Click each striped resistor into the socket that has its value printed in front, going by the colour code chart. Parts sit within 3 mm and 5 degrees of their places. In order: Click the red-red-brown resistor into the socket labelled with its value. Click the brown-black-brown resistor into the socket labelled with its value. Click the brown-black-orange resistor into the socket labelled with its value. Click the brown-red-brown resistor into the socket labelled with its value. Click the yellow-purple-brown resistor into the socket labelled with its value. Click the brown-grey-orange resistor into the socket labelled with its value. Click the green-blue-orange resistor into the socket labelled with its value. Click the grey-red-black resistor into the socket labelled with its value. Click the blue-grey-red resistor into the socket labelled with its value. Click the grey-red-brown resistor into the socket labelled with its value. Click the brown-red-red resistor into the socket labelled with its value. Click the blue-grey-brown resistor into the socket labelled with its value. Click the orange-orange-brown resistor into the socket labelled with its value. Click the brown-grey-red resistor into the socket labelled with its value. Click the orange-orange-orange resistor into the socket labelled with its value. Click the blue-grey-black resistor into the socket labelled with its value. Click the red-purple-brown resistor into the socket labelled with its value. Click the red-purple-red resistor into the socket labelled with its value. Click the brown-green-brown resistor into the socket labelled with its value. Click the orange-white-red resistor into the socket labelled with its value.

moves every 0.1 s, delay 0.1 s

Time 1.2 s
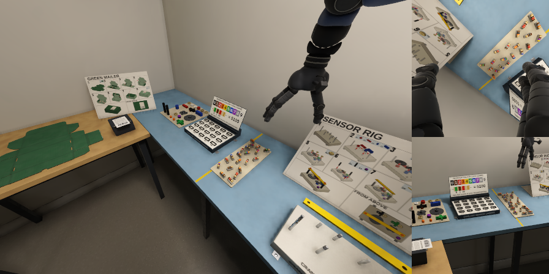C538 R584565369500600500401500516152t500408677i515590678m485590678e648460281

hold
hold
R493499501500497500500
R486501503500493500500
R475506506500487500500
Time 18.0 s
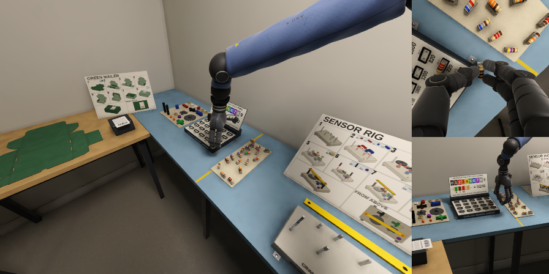C538 R513611386499600495461495408004t500488676i515513677m485515677e601477335

R471499548500531500500
R471500546500525500500
R473501543501517500500e467517517
R478505536501509500500e468514514
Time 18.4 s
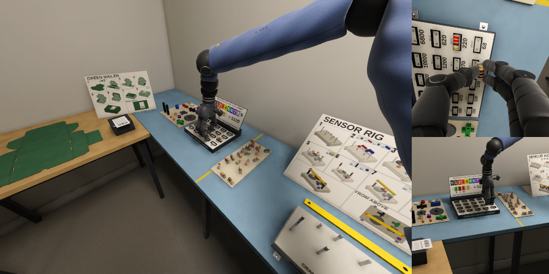C538 R501611407496600494428493431004t500488676i515513677m485515677e588486345

R483507526
R491509514
R496508505
R500504500
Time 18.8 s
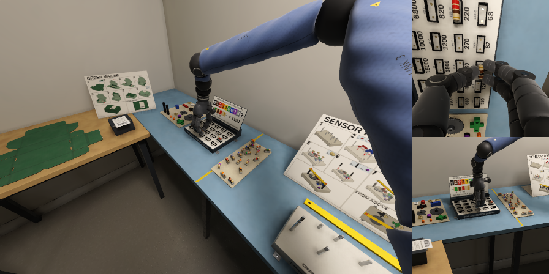C538 R496615416496600495424494435004t500488676i515513677m485515677e577491349

R500500499502500500500
R499499499
hold
hold
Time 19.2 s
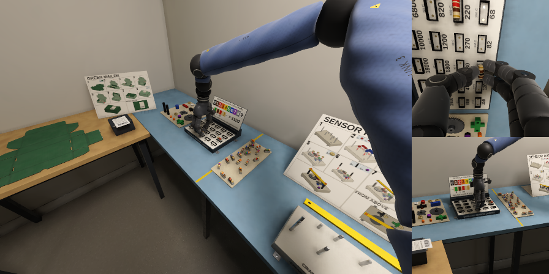C538 R496616416496600496424495435004t500488676i515513677m485515677e578491349

hold
R499500500497503503500
R499502502494505506500
R499504502495504505500
R498505501
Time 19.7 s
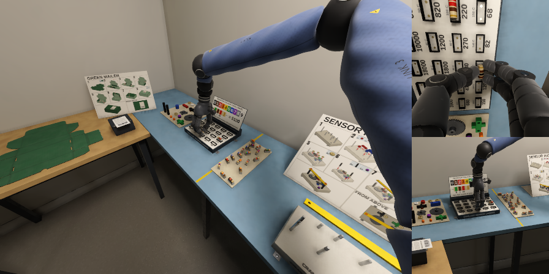C538 R496616417492599492422489438004t500488676i515513677m485515677e580494351

R498505500
R498505499
R499508499
R499512499
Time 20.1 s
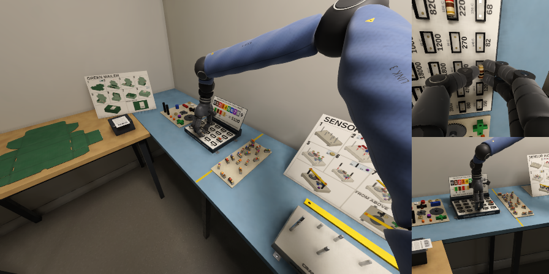C538 R495619417490599491422486440004t500488676i515513677m485515677e581497351

R499516499
R499518499500500500500
R498518498
R498516498
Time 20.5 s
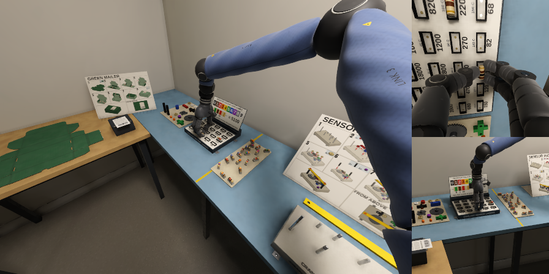C538 R496620418489599491422486440003t500489675i515514677m485516677e581499353

R498509498
R498502498
R498498498
R498494498
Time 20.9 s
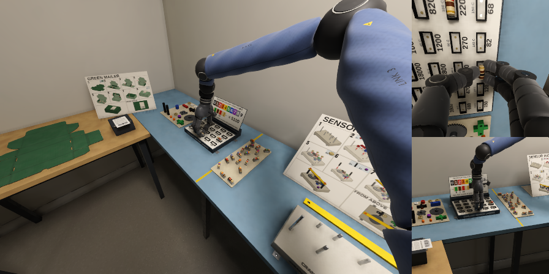C538 R496619418489599491421486440004t500489675i515514677m485516677e581498353

R498494498
Re497497499
hold
hold
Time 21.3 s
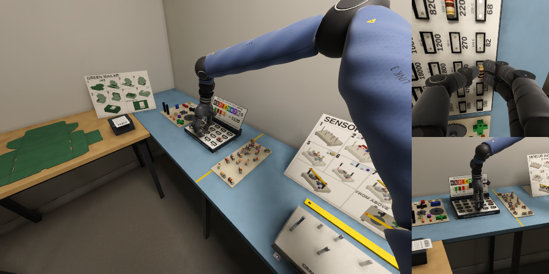C538 R495618417490599491422486440004t500487676i515513677m485515677e581496351

hold
R499496499t500512495i500491497m500492497
Rt500500499i500499500m500499500
R499492499t500499500i500501500m500501500
R499487499t500498500i500503500m500503500
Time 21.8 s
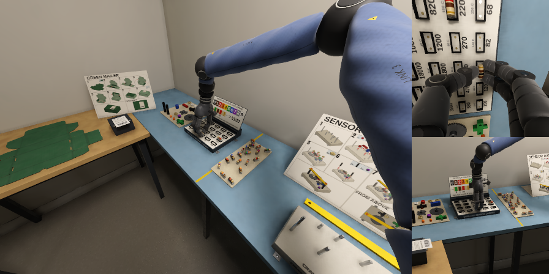C538 R495618417489599491422486440006t500486676i515514678m485515678e581496351

R500484497t500497500i500504500m500504500
R503484494t500489500i500510500m500510500
R510488485t500486500i500512500m500512500
R518495474i500510500m500509500
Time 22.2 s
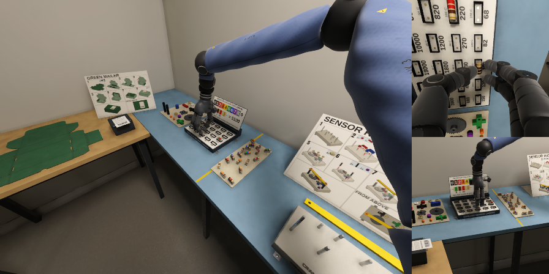C538 R496612416489599491422486440015t500482676i515518678m485519677e583493349

R526499462i500506500
R531499456500501500500e544493484
R533498453500504499500
R533498451500509498500
